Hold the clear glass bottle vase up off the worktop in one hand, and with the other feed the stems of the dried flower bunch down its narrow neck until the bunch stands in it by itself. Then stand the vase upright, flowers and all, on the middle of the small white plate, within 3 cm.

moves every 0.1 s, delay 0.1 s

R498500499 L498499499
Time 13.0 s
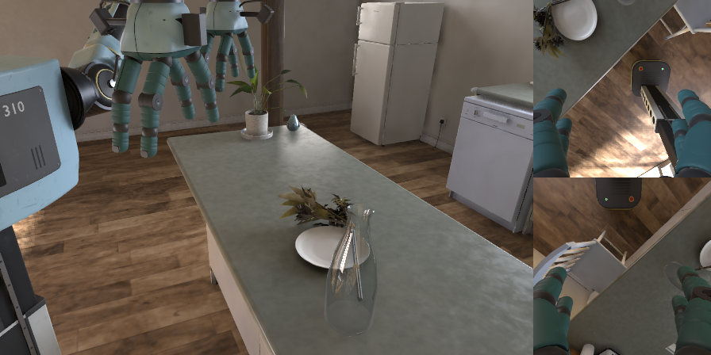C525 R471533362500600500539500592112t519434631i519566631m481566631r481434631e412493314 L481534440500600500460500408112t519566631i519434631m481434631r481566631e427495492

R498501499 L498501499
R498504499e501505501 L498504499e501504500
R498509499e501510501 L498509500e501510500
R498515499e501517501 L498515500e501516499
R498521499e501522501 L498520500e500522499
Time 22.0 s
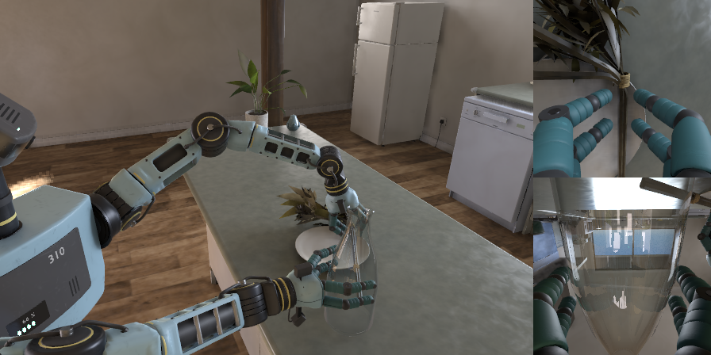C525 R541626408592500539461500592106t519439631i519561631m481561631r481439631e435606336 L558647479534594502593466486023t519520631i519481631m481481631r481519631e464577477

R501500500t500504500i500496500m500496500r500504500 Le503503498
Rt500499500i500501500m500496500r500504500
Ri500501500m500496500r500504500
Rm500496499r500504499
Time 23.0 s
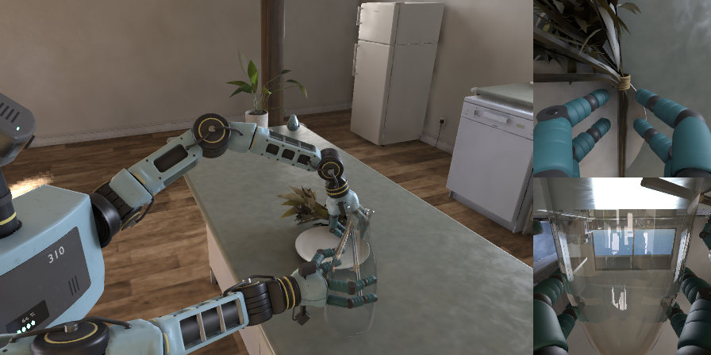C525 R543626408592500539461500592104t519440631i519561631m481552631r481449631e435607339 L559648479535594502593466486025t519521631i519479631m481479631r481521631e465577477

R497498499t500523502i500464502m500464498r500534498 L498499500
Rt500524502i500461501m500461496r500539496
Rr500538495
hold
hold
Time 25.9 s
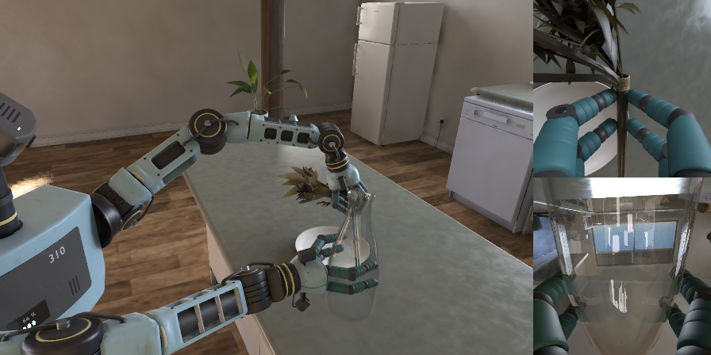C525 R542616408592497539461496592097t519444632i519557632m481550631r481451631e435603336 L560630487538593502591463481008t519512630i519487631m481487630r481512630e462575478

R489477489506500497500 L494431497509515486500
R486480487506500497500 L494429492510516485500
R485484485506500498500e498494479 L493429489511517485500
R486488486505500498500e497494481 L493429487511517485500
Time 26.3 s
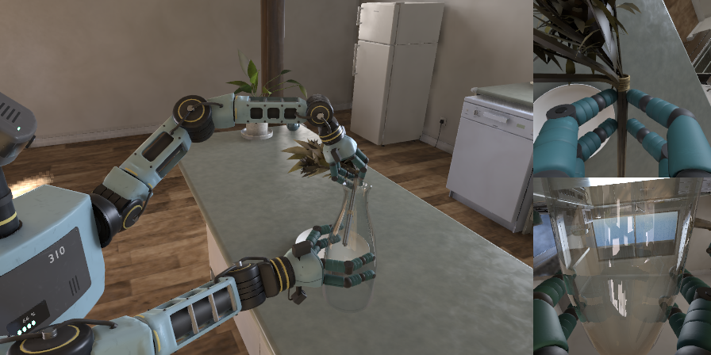C525 R539609404592492538461491592097t519444632i519557632m481550631r481451631e435600330 L559608486552585503580453463008t519512630i519487631m481487630r481512630e454567481

R488492487504500498500 L492429486511518484500
R491495491 L492430486510518484500
R494497494502500499500 L492430484510518484500
R496498497 L492430482510517484500
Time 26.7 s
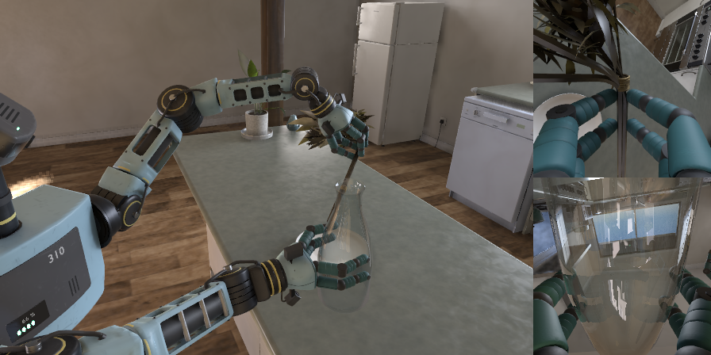C525 R536607401592489538461488591097t519444632i519557632m481550631r481451631e434598324 L558585482567575501561446443008t519512630i519487631m481487630r481512630e446562483

L491431480510517484500
L490432477510517484500
L489433475510518484500
L489434472510518484500
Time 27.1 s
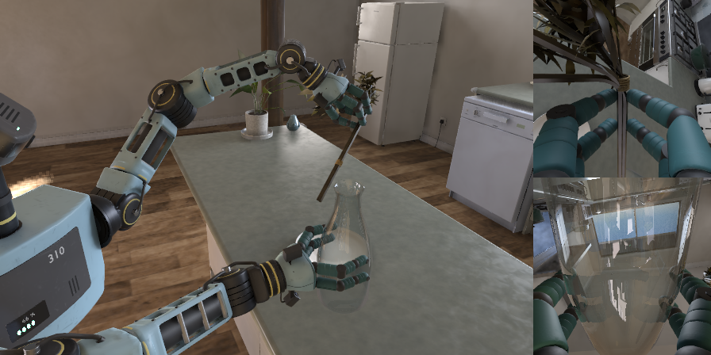C525 R535607400592488538461487591097t519444632i519557632m481550631r481451631e434598323 L556563475578562494539444427008t519512630i519487631m481487630r481512630e442558483

L488435470510518484500
L487438467510518484500
L486440465510518484500
L486442461510517484500
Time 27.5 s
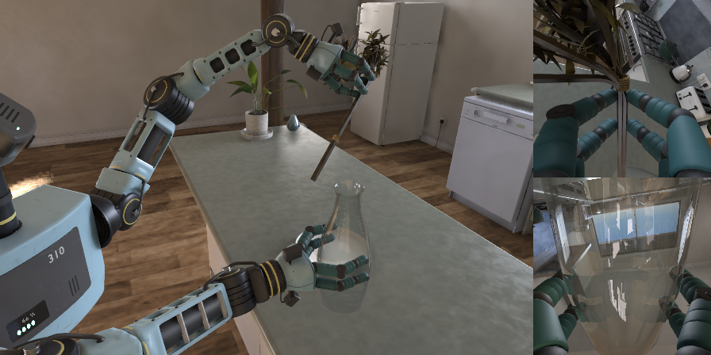C525 R535607400592488538461487591097t519444632i519557632m481550631r481451631e434599323 L553542465586549484513449415008t519512630i519487631m481487630r481512630e440556481

L485444458510517484500
L484448453510518484500
L483452450510518484500e507496489
L482456447510518483500
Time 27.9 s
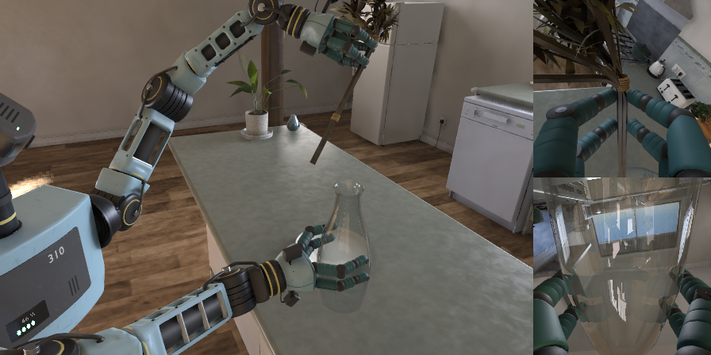C525 R535607400592488538461487591097t519444632i519557632m481550631r481451631e434599323 L548524451589536471488459410008t519512630i519487631m481487630r481512630e441553476

L481460445510518483500
L480465442509518484500
L479470439510518484500
L479475436510518484500e508499489
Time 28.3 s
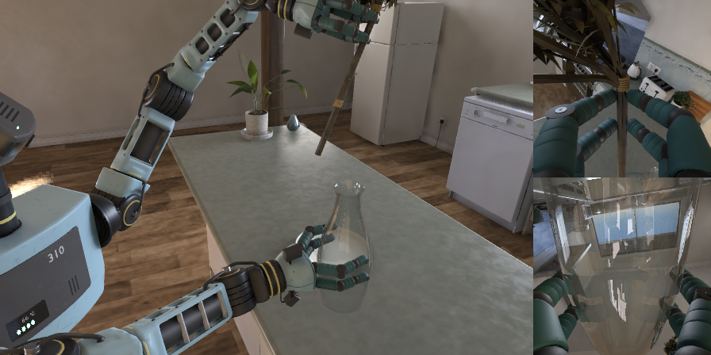C525 R535607400592488538461487591097t519444632i519557632m481550631r481451631e434598323 L543511433587524457463474411008t519512630i519487631m481487630r481512630e442551472

Ri500464500r500538495 L478480435510518484500e510501490
L478485434509518484500
L478490433509518484500
L478495433509518484500t500489496i500520490
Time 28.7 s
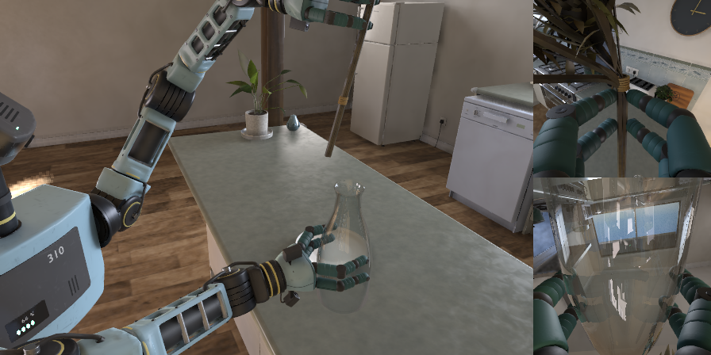C525 R535607400592489538461487591097t519444632i519557631m481550631r481451631e434598324 L537504412581515443443492418008t519512630i519487631m481487630r481512630e444550469

L479499435510518485500
L481501444509515486500
L484502454507513489500
L488502469504509492500
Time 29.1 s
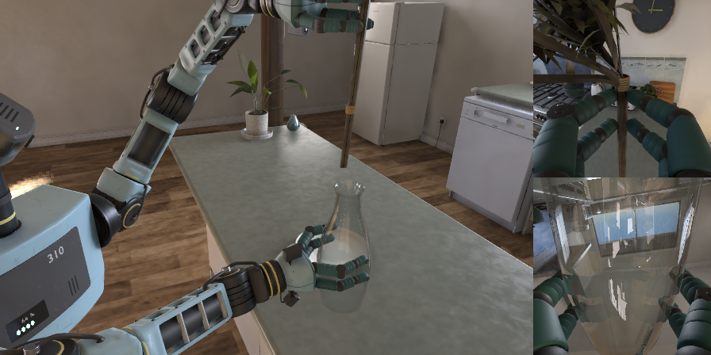C525 R535607400592488538461487591097t519444632i519557631m481550631r481451631e434598324 L530503391571509430429511430008t519512630i519487631m481487630r481512630e446550465

L492501481
hold
hold
hold
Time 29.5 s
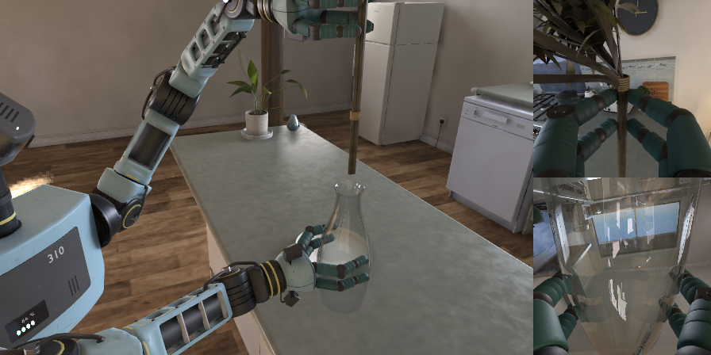C525 R535607400592488538461487591097t519444632i519557631m481550631r481451631e434598324 L529504385567508426426516435008t519512630i519487631m481487630r481512630e448550463

hold
hold
hold
L496499499
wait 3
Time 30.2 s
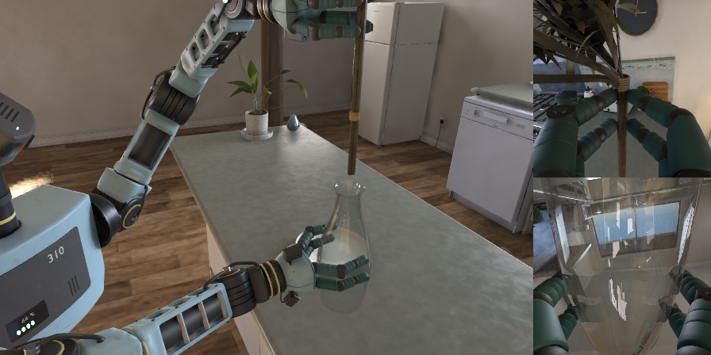C525 R535607400592488538461487591097t519444632i519557631m481550631r481451631e434598324 L528504385567508426426516435008t519512630i519487631m481487630r481512630e448550463

hold
L498501500
L498503500501500500500
L498507501
L498510501
L498516502501500500500
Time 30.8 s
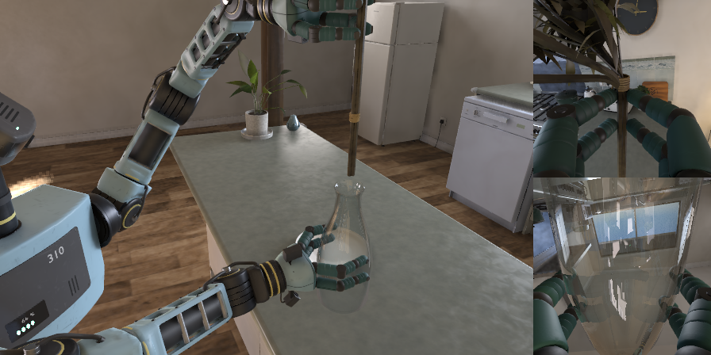C525 R535607400592488538461487591097t519444632i519557631m481550631r481451631e434598324 L528505385567508426426516435008t519512630i519487631m481487630r481512630e448550464

L499521502
L499526504
L500532505
L500540506
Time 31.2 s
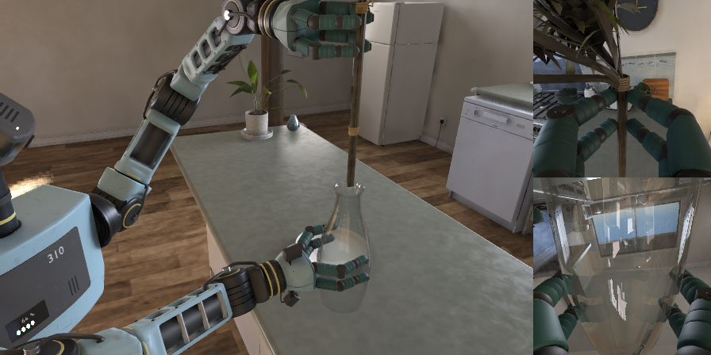C525 R535607400592488538461487591097t519444632i519557631m481550631r481451631e434598324 L529512386567509426426517435008t519512630i519487631m481487630r481512630e447552469

L500547507
L500555508
L501560509
L501563510e500524528
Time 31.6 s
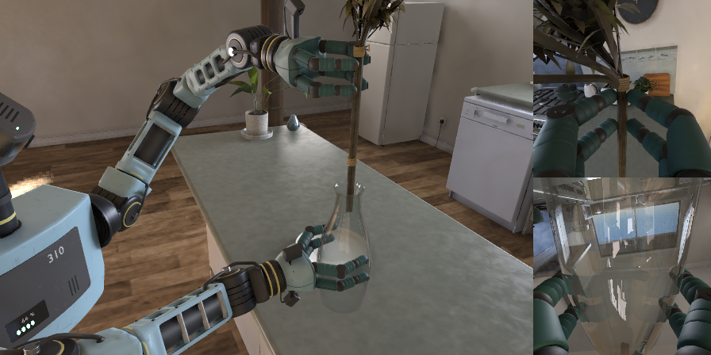C525 R535607400592488538461487591097t519444632i519557631m481550631r481451631e434598324 L530526388567508426426517435008t519512630i519487631m481487630r481512630e446557478

L501564510
L501561509501501501500
L500556508t500492497i500516493m500514494r500486494
L499546506t500497499i500505498m500505498r500495498
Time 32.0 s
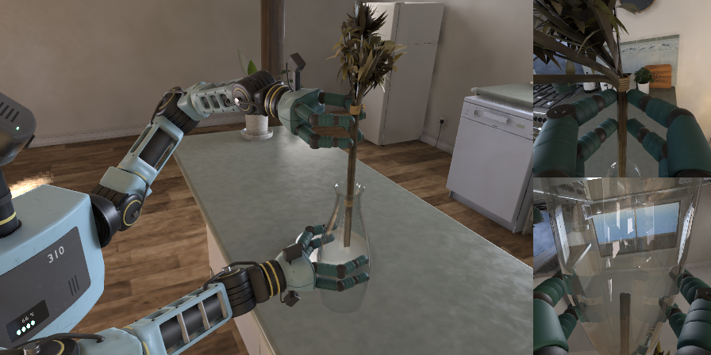C525 R535607400592489538461487591097t519444632i519557631m481550631r481451631e434598324 L531547392567508426426517435008t519512631i519487631m481487630r481512630e445564487

L499536504t500501500i500499500m500499500r500501500
L498524502t500503500i500497500m500497500r500503500
L498515501t500505500i500496500m500495500r500504500
L498507500t500518500i500483500m500483500r500517500
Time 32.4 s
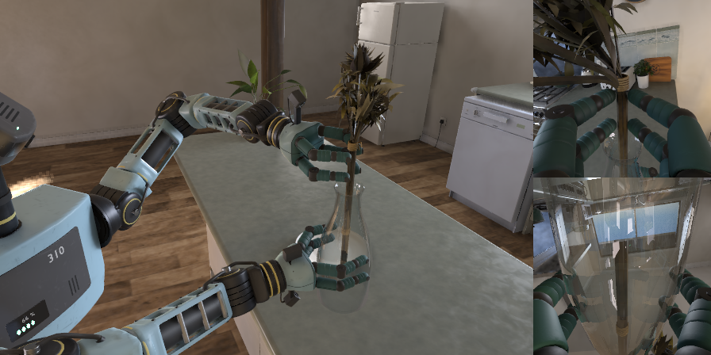C525 R535607400592488538461487591097t519444632i519557631m481550631r481451631e434598323 L532560394566509426426517435012t519514631i519485631m481486631r481515631e443567490

L498503500t500527500i500472499m500473500r500528499
Lt500522500i500474499r500523500
Li500481499m500486500
hold
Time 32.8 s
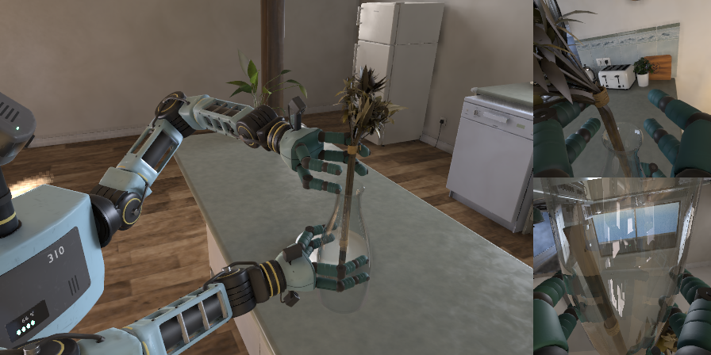C525 R535607400592488538461487591097t519444632i519557631m481550631r481451631e434598323 L532563394566509426426517435059t519538631i519462631m481464631r481537631e443567491

hold
L498500499
Li500500499
Li500501500
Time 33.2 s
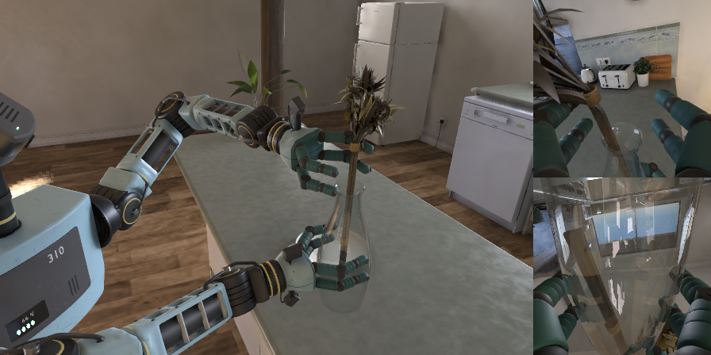C525 R535607400592489538461487591097t519444632i519557631m481550631r481451631e434598324 L532563394566509426426517435072t519542631i519453631m481459631r481541631e443567491

Li500504500
L497500499i500504501
L497501499
L498505500
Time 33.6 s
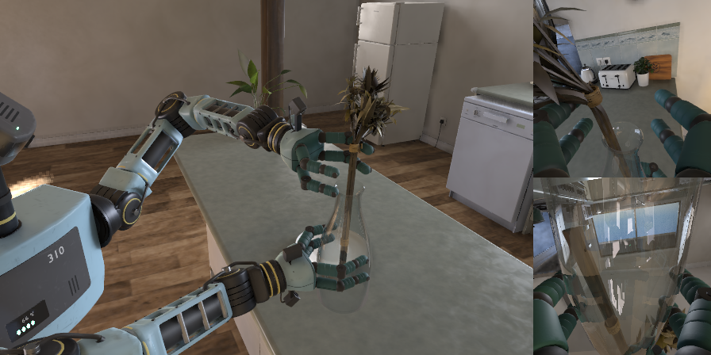C525 R535607400592489538461487591097t519444632i519557631m481550631r481451631e434598324 L532563394566509426426517435069t519542631i519456631m481459631r481542631e443567491

L498509501
L499516502
L499520502
L499524503
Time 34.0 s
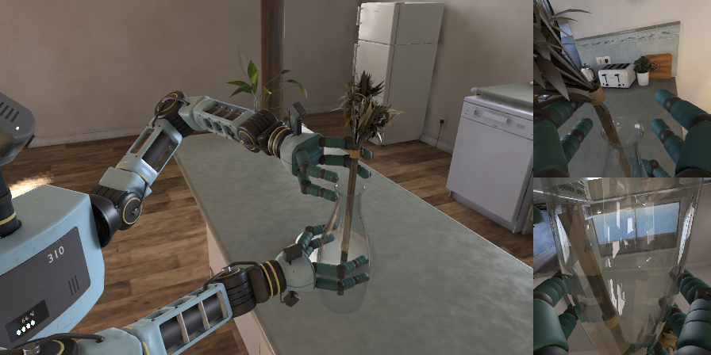C525 R535607400592489538461487591097t519444632i519557631m481550631r481451631e434598323 L532566395566509426426517435068t519542631i519458631m481459631r481542631e443567491

L498525503
L498525503
L499524503
L499520503
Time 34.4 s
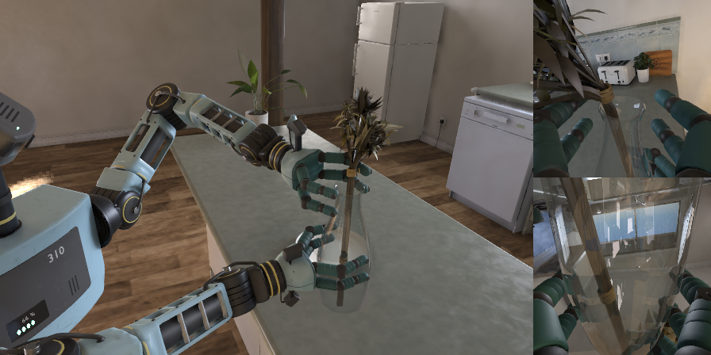C525 R535607400592489538461487591097t519444632i519557631m481550631r481451631e434598323 L533574396566509426425517436068t519542631i519458631m481458631r481542631e439560487

L499516503
L499510502
hold
hold
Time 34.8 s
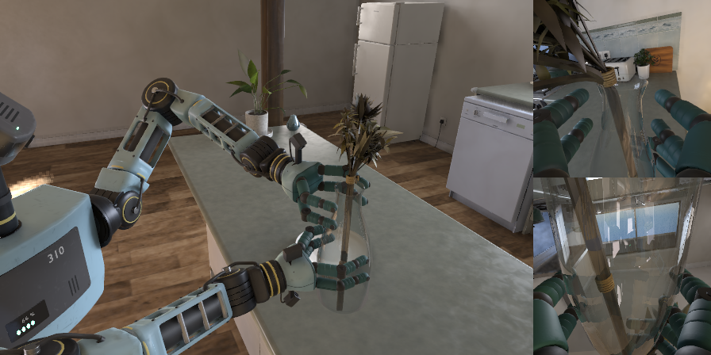C525 R535607400592489538461487591097t519444632i519557631m481550631r481451631e434598324 L533580397566509426426517435068t519542631i519458631m481458631r481542631e438558485

hold
hold
hold
Lt500495500i500505500m500505500r500495500
hold
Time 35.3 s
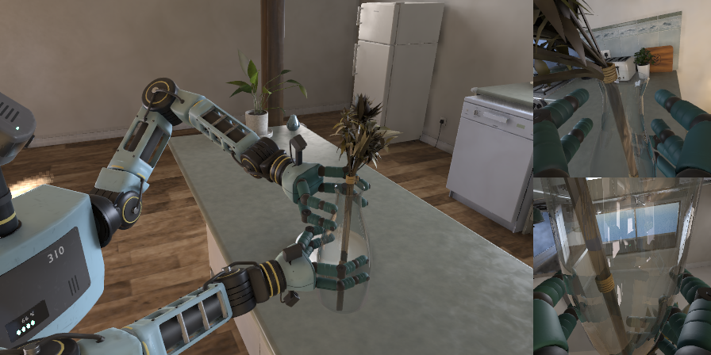C525 R535607400592489538461487591097t519444632i519557631m481550631r481451631e434598324 L533581397566509426426517435067t519541631i519458631m481459631r481542631e438558485

Lt500495500i500505500m500505500r500495500
Lt500495500i500505500m500505500r500495500
Lt500495500i500505500m500505500r500495500
Lt500495500i500505500m500505500r500495500
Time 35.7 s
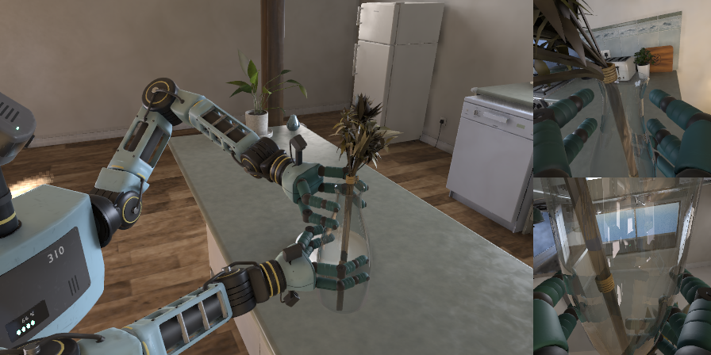C525 R535607400592489538461487591097t519444632i519557631m481550631r481451631e434598324 L533581397566509426426517435055t519535631i519464631m481464631r481536631e438558485

Lt500495500i500505500m500505500r500495500
Lt500495500i500505500m500505500r500501500
Lt500495500i500505500m500500499r500501500
Lt500495500i500505500m500499500
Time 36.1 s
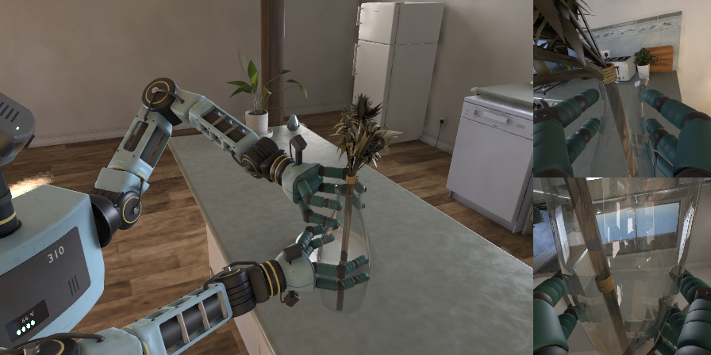C525 R535607400592489538461487591097t519444632i519557631m481550631r481451631e434598324 L533581397566509426426517435043t519529631i519469631m481468631r481535631e438558485

Lt500501500i500505500
Lt500501500i500502500
Lt500491498i500512497m500513498r500487498
Lt500482495i500523493m500526494r500474494
Lt500476492i500532487m500534488r500466489
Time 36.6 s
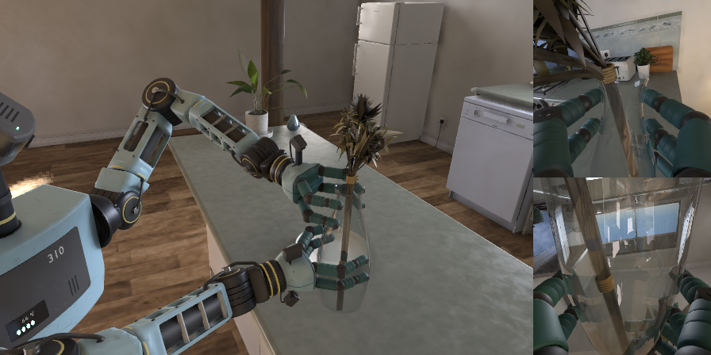C525 R535607400592489538461487591097t519444632i519557631m481550631r481451631e434598324 L533581397566509426426517435038t519527631i519473631m481468631r481533631e438558485

Lt500478492
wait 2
R498498499t500511501i500482502m500480500r500520500 Li500532487
Rt500501500i500499500m500499500r500499500
Rt500498500i500502500m500502500r500498500
Rt500496500i500504500m500504500r500496500
Rt500493501i500507501m500514500r500485500
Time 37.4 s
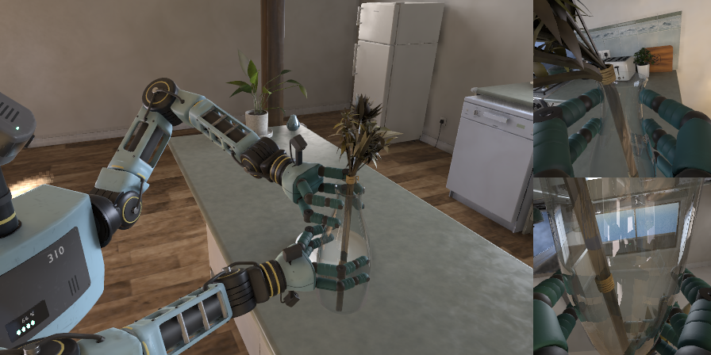C525 R535607400592488538461488591101t519442631i519559631m481552631r481449631e434598324 L533581397566510426425517435035t519525630i519474631m481469631r481531631e438558485

Rt500492500i500506500m500514500r500485500
Rm500510500
Rt500498500
hold
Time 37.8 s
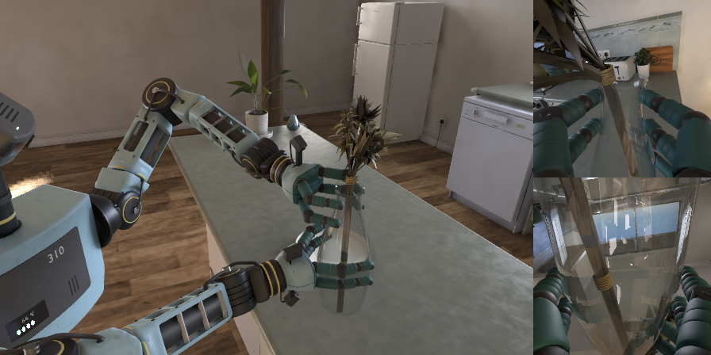C525 R535607400592488538461487591112t519434631i519566631m481565631r481435631e434598324 L533581397566509426425516435035t519525630i519474631m481469631r481531631e438558485

Rt500501500
hold
R497499499
R493500498
R487500495
R477500490
R466500485 L497498499e503504502
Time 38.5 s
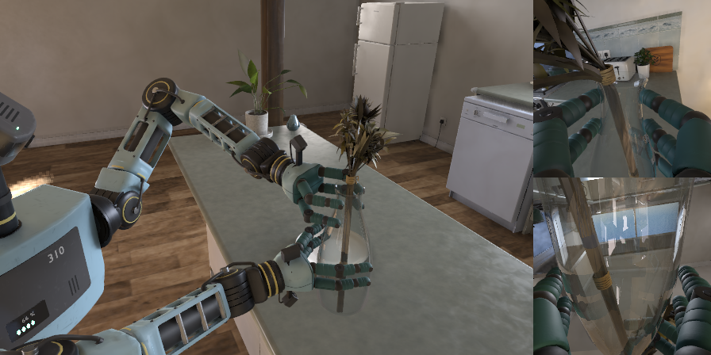C525 R534607400592488538461487591112t519434631i519566631m481566631r481434631e434598322 L533581397566509426425516435035t519525630i519474631m481469631r481531631e438558485

R456500481 L497498502e504511509
R448500478 L498498508e506523519
R447499479 L500498518499500500500e510546534
R450498480 L502498528498499500500e516581548
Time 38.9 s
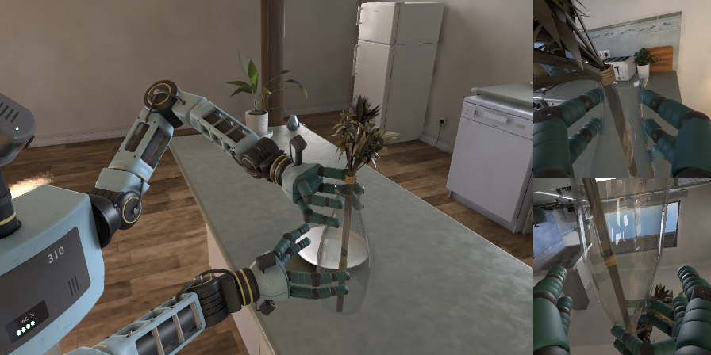C525 R522607394592489538461487591112t519434631i519566631m481566631r481434631e430596311 L533581398566509426425516435035t519525630i519473631m481469631r481531631e438560487

R459497484 L504499537e518601546
R470497489 L503499539498500500500e516608534
R480497492 L502500537e522616511
L501500538498501501500e519608496
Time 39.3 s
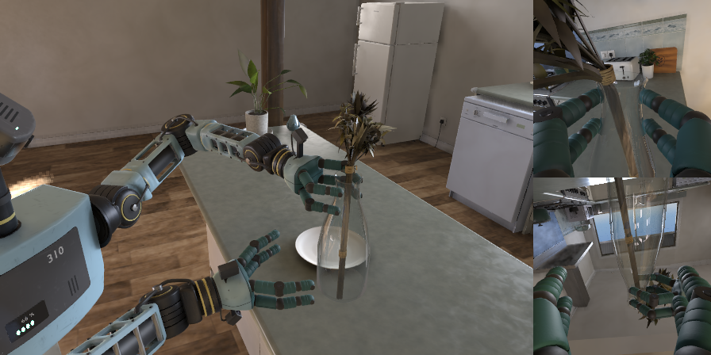C525 R508607389592489538461487591112t519434631i519566631m481566631r481434631e425593301 L535581409568508427426514434035t519525630i519474631m481469631r481531631e443589502

L503501542497500501500
R497499498 L504503548497500501500
L504503550497500501500
L503502549
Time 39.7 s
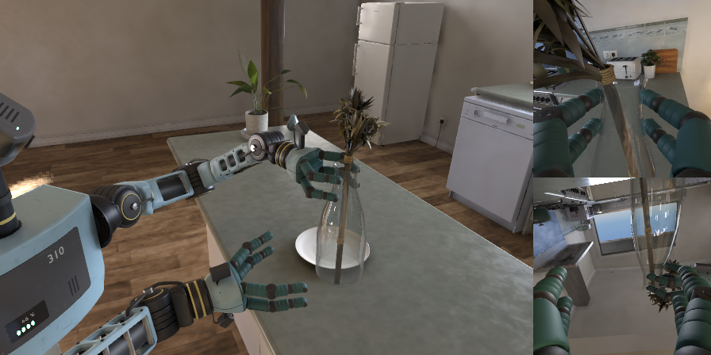C525 R506607388592489538461487591112t519434631i519566631m481566631r481434631e424592300 L537581422567507426426511434035t519525630i519474631m481469631r481531631e448620500

L503502547498500501500
L504502547498500500500
L504503546497500500500
L504504546497500500500t500480493i500532486
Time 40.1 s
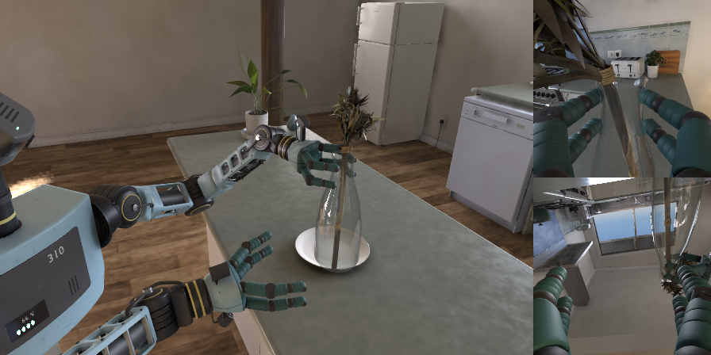C525 R505607388592488538461487591112t519434631i519566631m481566631r481434631e424592300 L539583439566505425425508434035t519525630i519474631m481469631r481531631e447630497

L504506546497500501500
L504508545
L503510544498500501500
L503514541498499501500
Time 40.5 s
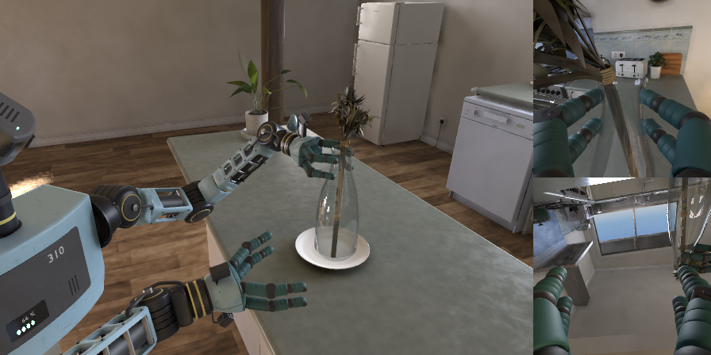C525 R505607388592488538461487591112t519434631i519566631m481566631r481434631e424593300 L541586454566503425425505434035t518525630i519474631m481469631r481531631e446634496

L503518537498499500500
L502521530498499500500
L501521523498500500500
L500517514
